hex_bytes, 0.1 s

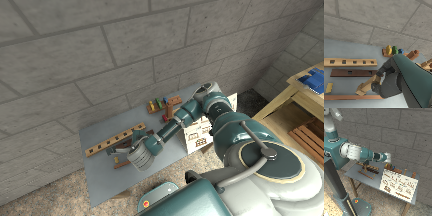R -134 638 216, -25 97 1, 0 -1 100, 6, tips 15 31 125, 16 60 126, 7 45 63, -11 43 56, -22 41 51. Base. Head -27 56. Camera 866, 0 83 56, 100 0 0

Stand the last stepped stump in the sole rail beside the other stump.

7148B47AF7C77FB8ADFFF800800800800800800800800800800800800800800800800800800800800
